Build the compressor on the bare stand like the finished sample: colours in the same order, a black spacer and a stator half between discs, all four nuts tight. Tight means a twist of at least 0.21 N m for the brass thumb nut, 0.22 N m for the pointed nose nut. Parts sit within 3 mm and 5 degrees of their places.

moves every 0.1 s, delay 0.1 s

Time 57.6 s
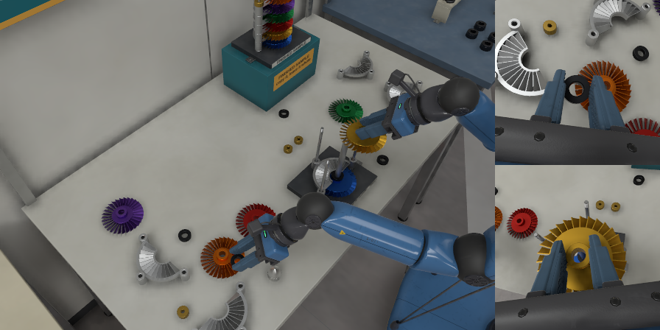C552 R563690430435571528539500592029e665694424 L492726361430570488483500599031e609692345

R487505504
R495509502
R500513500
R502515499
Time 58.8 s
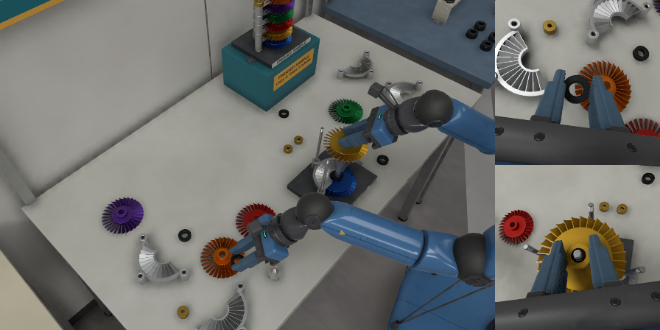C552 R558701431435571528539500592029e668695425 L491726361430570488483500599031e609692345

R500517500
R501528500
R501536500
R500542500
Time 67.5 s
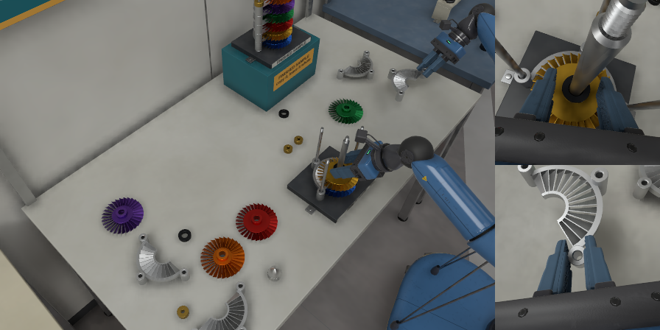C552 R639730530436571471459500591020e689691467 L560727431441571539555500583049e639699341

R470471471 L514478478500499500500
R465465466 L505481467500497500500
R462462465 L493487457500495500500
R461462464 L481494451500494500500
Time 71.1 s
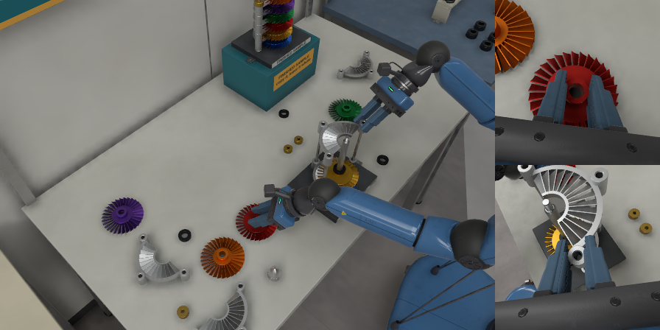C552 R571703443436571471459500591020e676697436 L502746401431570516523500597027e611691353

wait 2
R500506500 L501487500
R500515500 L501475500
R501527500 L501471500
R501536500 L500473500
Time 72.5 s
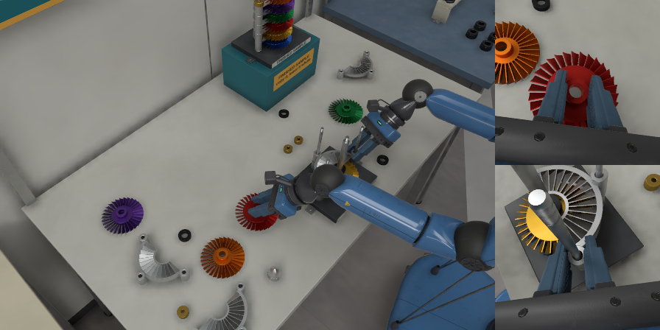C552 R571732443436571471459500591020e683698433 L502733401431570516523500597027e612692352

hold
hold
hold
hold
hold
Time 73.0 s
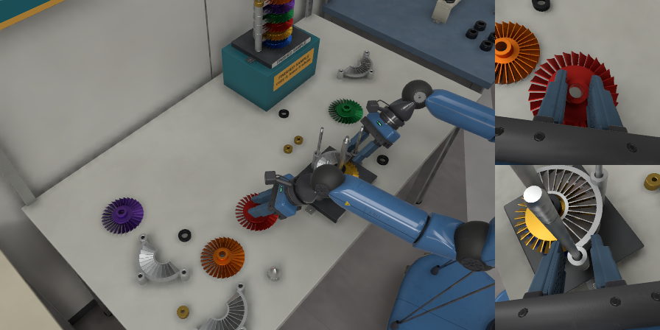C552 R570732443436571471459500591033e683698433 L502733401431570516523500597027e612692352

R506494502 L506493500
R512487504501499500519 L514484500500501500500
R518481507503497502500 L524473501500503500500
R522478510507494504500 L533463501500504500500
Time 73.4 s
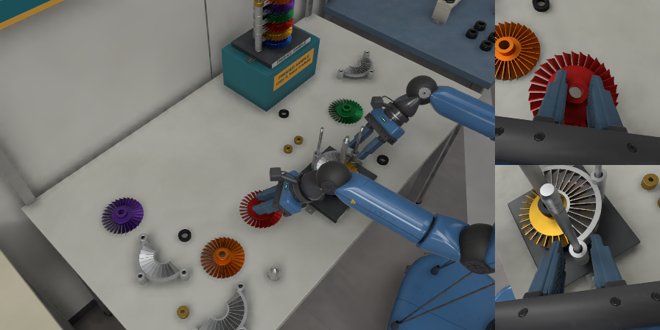C552 R575727445436571471457497590033e686699433 L508726402431571518525500597027e617694350

R520482509516486507500 L539456501500505500500
R515491506526477510500 L542453502500505500500
R509499504534470512500 L542453502500505500500
R505503503539466513500 L541454502499505499500
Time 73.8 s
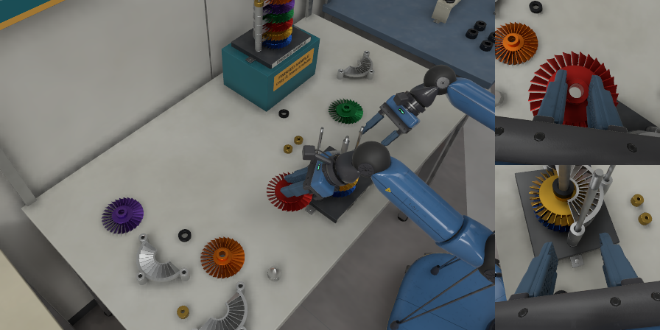C552 R582723448434571476434460564052e692699431 L527706402433570523532500595027e626697347

R505504502541464513500 L542455502499505499500
R505504502542464512500 L543458505500505500500
R505504502542464511500 L543469513500506500500
R506505502542464509500 L543482522500506500500
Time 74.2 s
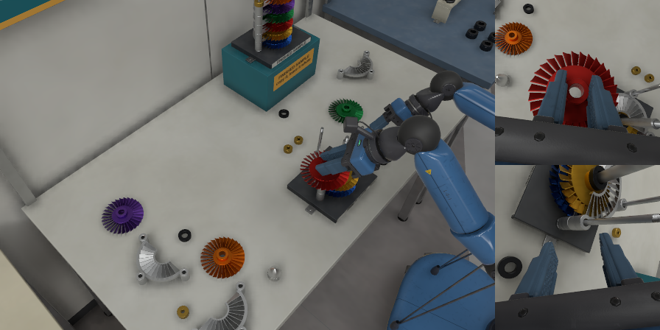C552 R584725449431571484431430485052e697699428 L546689405435571528540500592027e630697347

R505505502542465508500 L541497529500505500500
R505505502543465507500 L537507532500504499500
R505504503544464505500 L527508526500503499500
R505504503544464503500 L517505517500503500500
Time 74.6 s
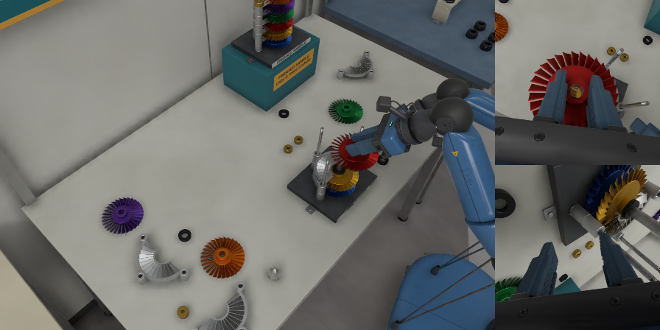C552 R587727450430571494466459415052e702699427 L561689418437571532545500589027e634698348

R505504502543464502500 L508503508
R505505501543464501500 L503501502
R506505502543464500500
R506504502543465499500
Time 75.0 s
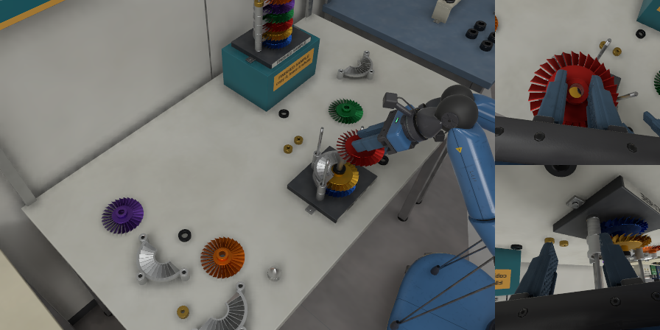C552 R589729451430571502521523405052e706699426 L564690420438571533547500588027e635698348

R506504502544465497500 L500499500
R505504502544464495500
R505504502543464494500 L500499500
R506505503542465493500
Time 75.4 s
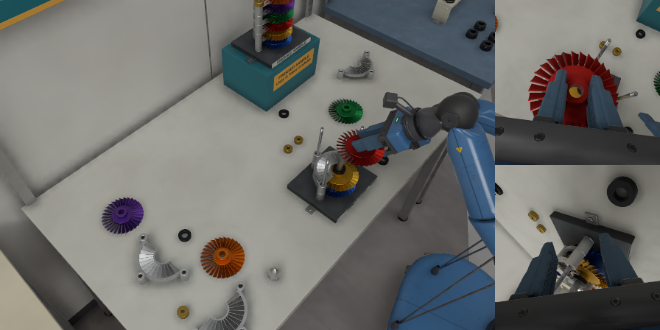C552 R591731452430571511563568463052e709698426 L564690420438571533547501588027e635698348

R506505502542465492500
R506505502543464490500
R506504502542464489500
R506504502541465488500
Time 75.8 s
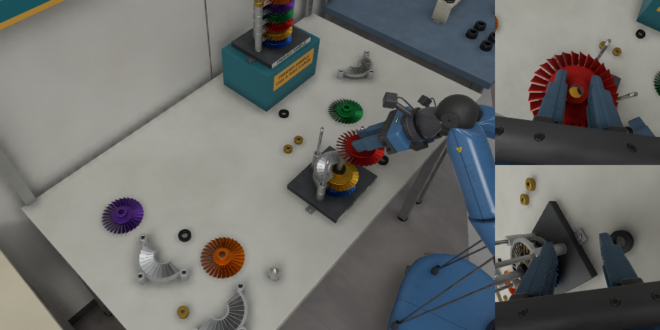C552 R594733453432571520570555545052e712698426 L564690420438571533547501588027e635698348

R506504502539467487500
R505504502535470487500
R503503502526477490500
R502502501516485494500
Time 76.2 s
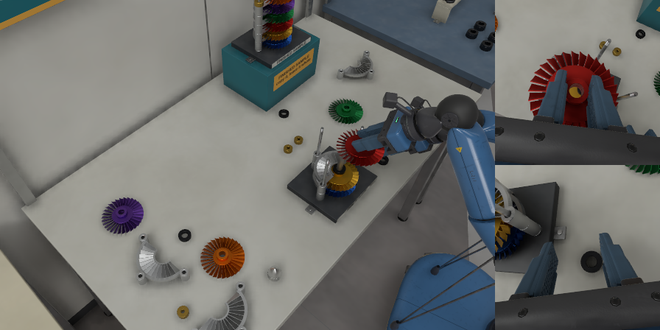C552 R596735454435571527545507589052e713697426 L563690420438571533547501588027e635698348

R501500500508493497500
hold
R500500500500500500500
hold
R501501500 L500499501
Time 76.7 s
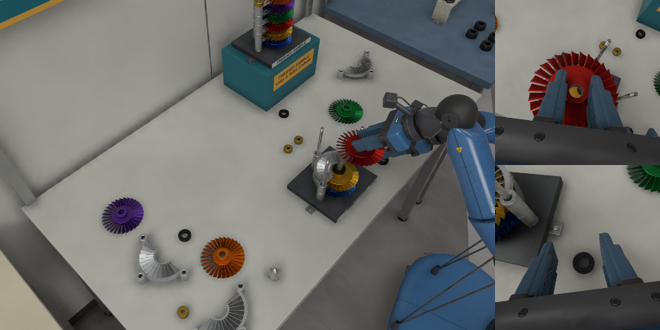C552 R596735454435571528539500592052e713697426 L563690420438571533547501588027e635698348

R501506500 L498499506
R500514500 L495500513
R500522501 L491501521
R501526501 L489501525
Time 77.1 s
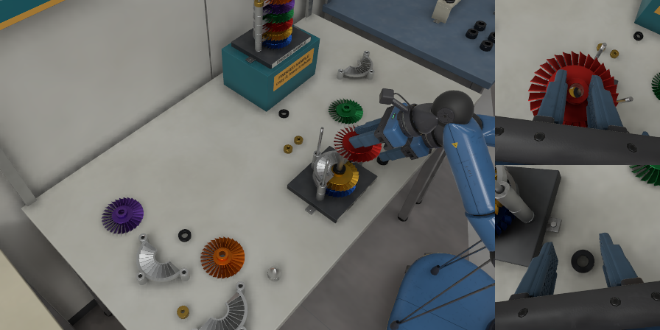C552 R596741454435571528539500592052e714697426 L561690425438571533547501588027e632697352

R501520501 L492502520501500500500
R501511500500500500460 L495504512
R500505499500500500460 L498509505
R500502499500500500460 L500513501
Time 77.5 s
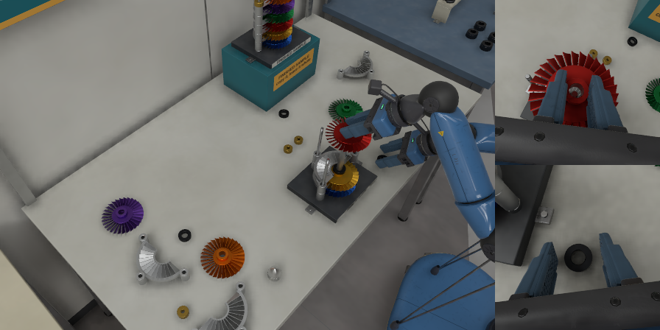C552 R596748454435571528539500592051e713697426 L558693432438571533547500588027e630696356

L501516499
R500500500500500500464 L500515500
L500513500
L501508500
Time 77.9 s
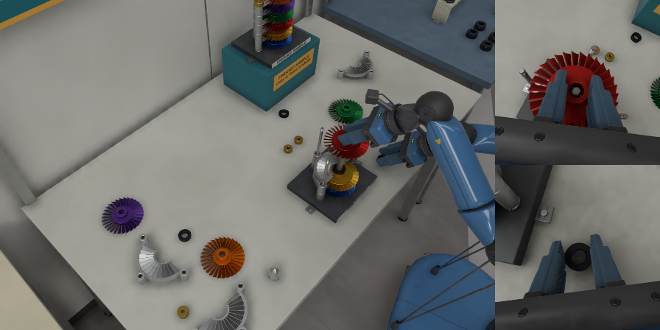C552 R596748454435571528539500592032e713697426 L558700432438571533547500588027e632697353

L501503500
L500501499
hold
hold
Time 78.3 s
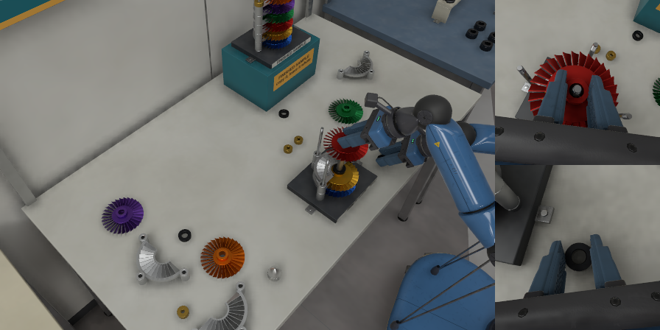C552 R596748454435571528539500592032e713697426 L558701432438571533547500588027e633697352

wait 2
R500486500 L500508500
R500473500 L500518500
R500469499 L500530500
R500471499500499500500 L501539500
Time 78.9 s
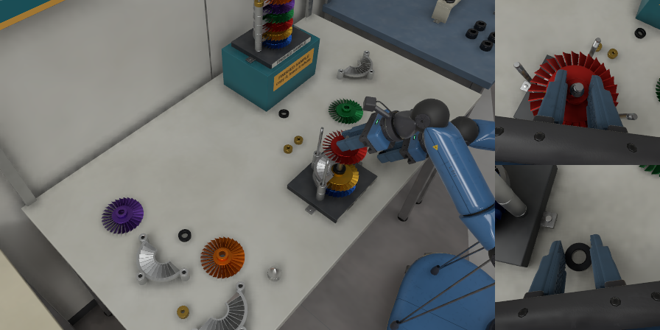C552 R596740454435571528539500592032e714697426 L558707432438571533547500588027e634697349

R500482500 L500539500
L500532500
L501521500
L501511500500500500514
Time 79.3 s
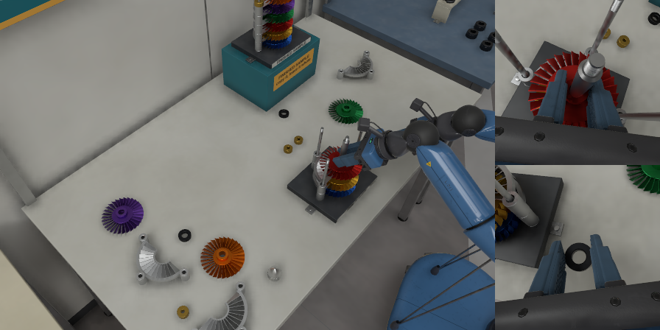C552 R596734454435571527538500592032e714697426 L558723432438571533547500588027e637698346

L500504500
hold
hold
hold
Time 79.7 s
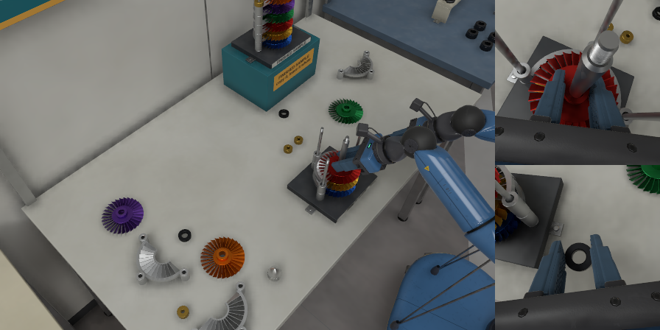C552 R596734454435571527538500592032e714697426 L558725432438571533547500588041e637698346

hold
hold
hold
R501494505500503500500 L505495497
R503488512500506500500 L509490494
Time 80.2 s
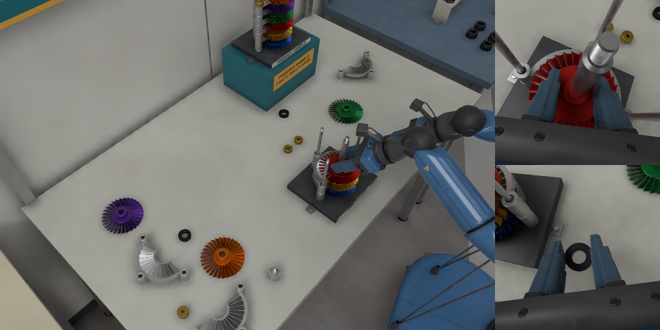C552 R597734454435571527539500592032e713697426 L559724432438571533547500588041e637698345

R505479521500510500500 L515484489
R506471529500514500500 L519481482500499500500
R507465535500516500500 L517486470500496500500
R508462538500518500500 L512494459500493500500
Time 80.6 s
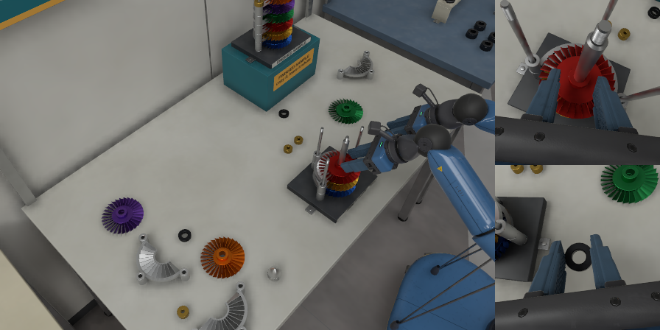C552 R599723465440571538554500584032e709698426 L565717425437570533546500589041e642699338

R508463537500518500500 L504503451500491500500
R507467533500516500500 L495510446499489500500
R505476524501511499500 L483513448499488500500
R503486515501507499500 L473514452500488500500
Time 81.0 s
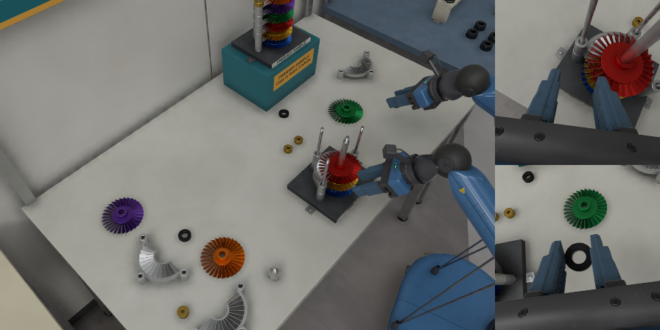C552 R602708480451571551573501569032e699699428 L566719403433571523532500595041e650699326

R501493507500504500500 L467514459500489500500
L465512466500490500500
L472508476499493500500
L482504485499495500500
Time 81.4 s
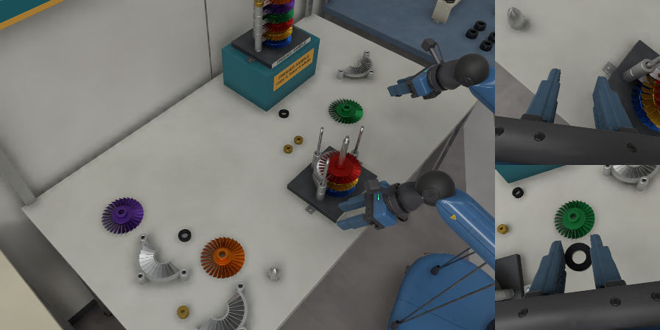C552 R602706483454571553576500565032e697699428 L551725386431571512517499599041e652699328

L491502493
hold
hold
hold
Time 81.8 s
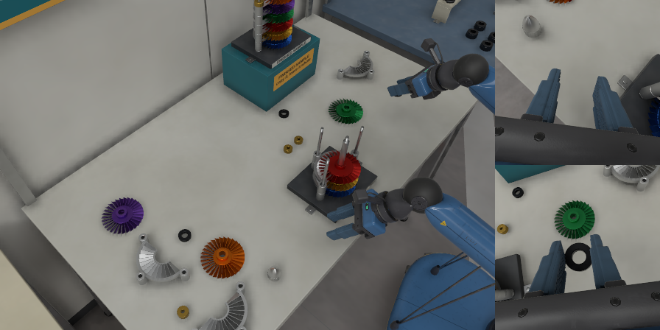C552 R602706483454571553576500565032e697699428 L548726383430571510514500599041e651699329

L500499500
R500495500e500495500 L500495500e500495500
R500487500e500487500 L500487500e500487500
R500479500e500481500 L500479500e500481500
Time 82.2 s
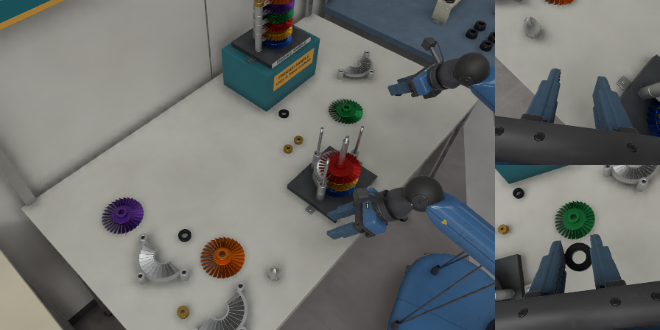C552 R602703483454571553576500565032e697697428 L548723383430571510514500599041e651696329

R501475500e499479500 L500475500e500479500
R501475500e498479501 L500475500e500479500
R500477500e499480500 L500477500e500480500
R500480500e500480500 L500480500e501480499
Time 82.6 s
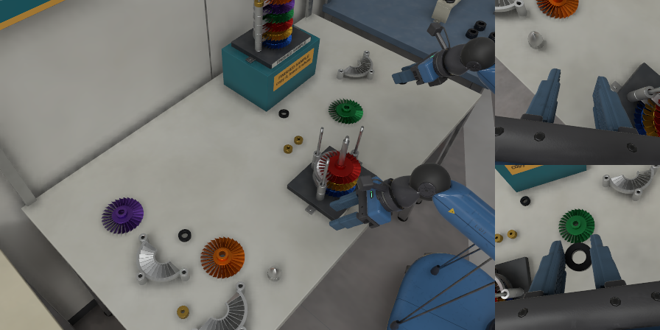C552 R603692483454571553576500565032e697687429 L548712383430571510514500599041e651687329

R500486500e503480499 L500486500e502480499
R500494500e503487499 Le502487499
hold
hold
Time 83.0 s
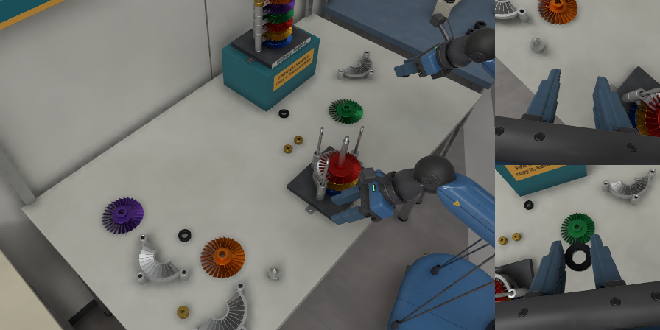C552 R602688483454571553576500565032e697682428 L548709383430571510514500599041e651681329

hold
L500499500
B500501500
B502506497
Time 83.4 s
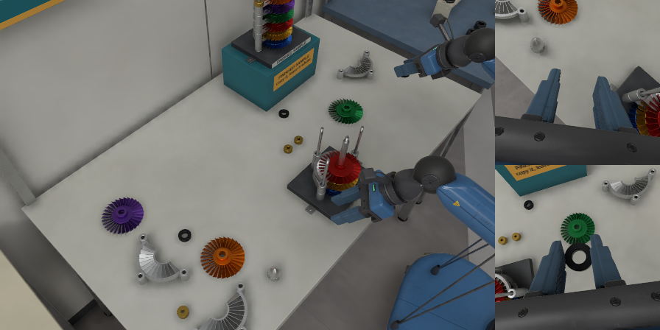C552 R602688483454571553576500565032e697682428 L548708383430571510514500599041e651681329

R500499499 B505516491
B508528485
B511539480
B514547476
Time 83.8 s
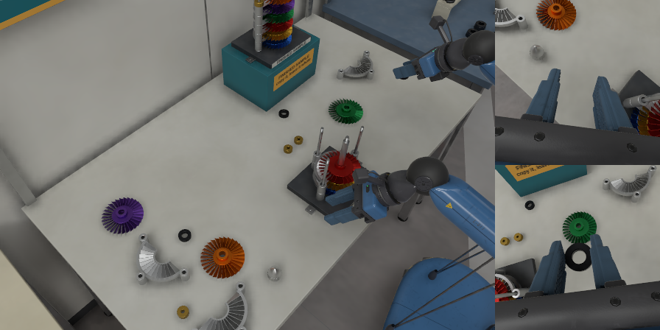C552 R600688479456571555579501562032e691682419 L541708381431571512518501598041e641681322

B516553472
B517558469
B518560468
B519559468
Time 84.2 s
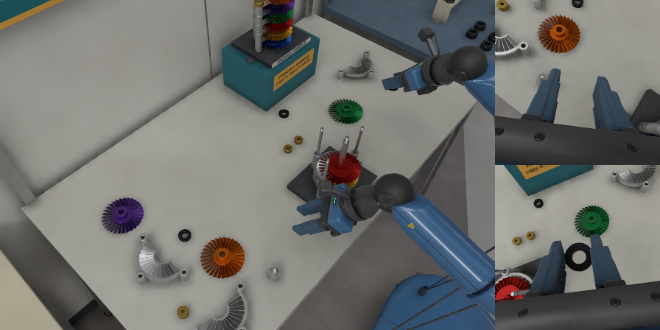C552 R590688467462571559584500554032e676682400 L522708376432571519527500596041e617681308

B518556469
B516552472
B513546476
B510537481
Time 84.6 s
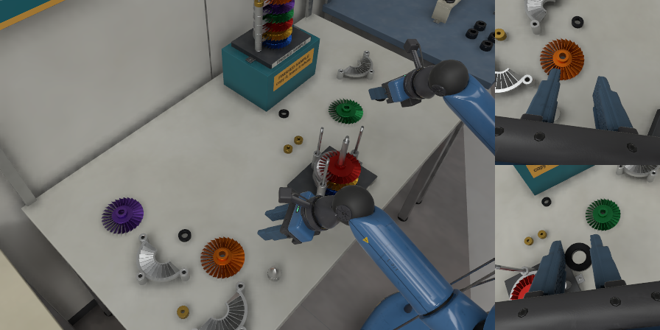C552 R580688458467571562588500547032e661682384 L505709373434571525536500593041e594681298

B507526486
L503498501500500501500 B505515492
L503498502
hold
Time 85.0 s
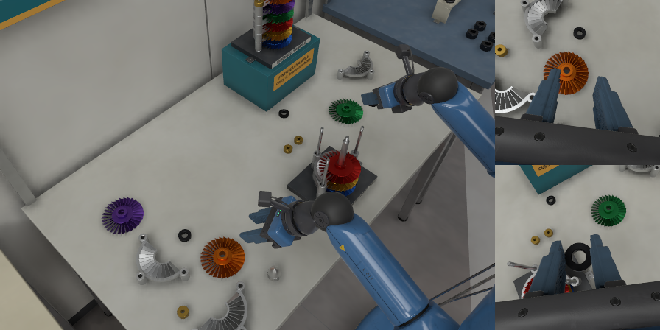C552 R577688456469571563590500544032e656682379 L499709372435571527538500592041e586681294

hold
L501499500
hold
hold
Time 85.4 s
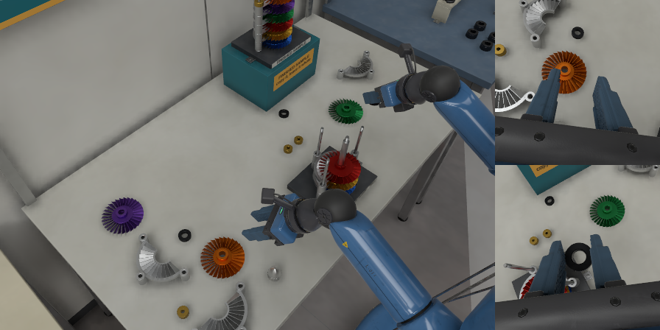C552 R578688456469571563590500544032e656682380 L500708373435571527538500592041e586681295

hold
hold
hold
R496500494500497500500 L500501497503495497494
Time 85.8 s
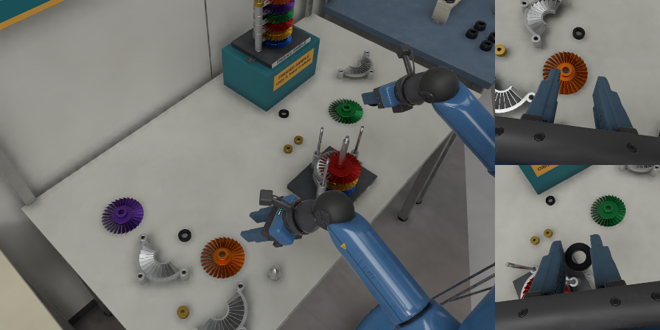C552 R577688456469571563590500544032e656682379 L500708373435571527538500592041e586681295

R489501485500494500500 L499504492508489493500
R480503474500489500500 L498507486514481487500
R473505465500485500500 L498510481519473482500
R471507461500483500500 L498512479521466480500
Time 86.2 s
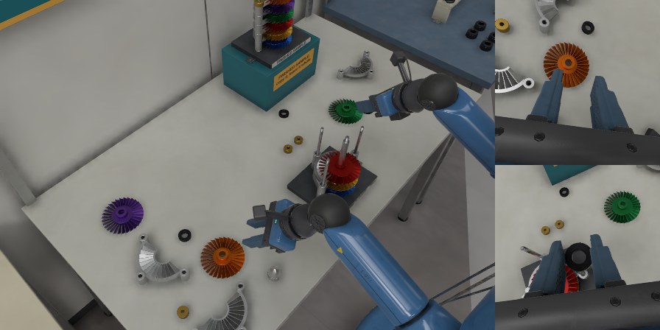C552 R569690445459571558582500558032e658682379 L499711367441577524508476597035e587681295

R472507463500484500500 L498513477521461479500
R479506472500488501500 L498512476520459479500
R487504482499492501500 L498513476519458479500
R494502491499495500500 L498513476517457480500
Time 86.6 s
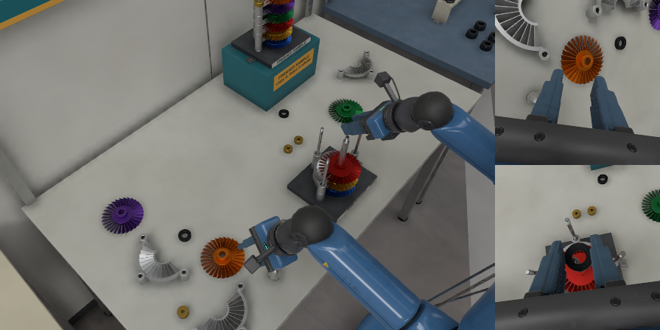C552 R560693433449571549569500572032e659682379 L498717356456588518442456569035e586682297

L498513475515456481500
L497512475513454482500
L498512476511453482500
L498512476509453483500
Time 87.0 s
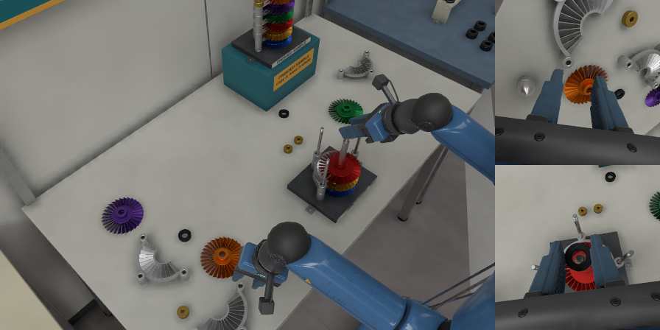C552 R559693432448571548568500573032e659682379 L497723345472595512404471503035e583682301

L498512475506452484500
L498512475504452485500
L498511476502452486500
L498510478500455488500
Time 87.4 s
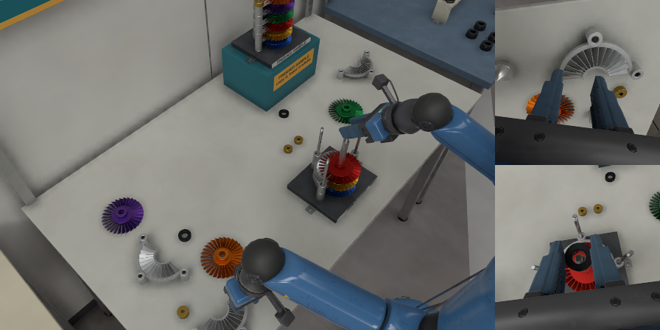C552 R559693432448571548568500573032e659682379 L496729334489599504425495434035e577682303

L498509480499460490500
L499506485499470493500
L500504491499482496500
L500502496499491498500
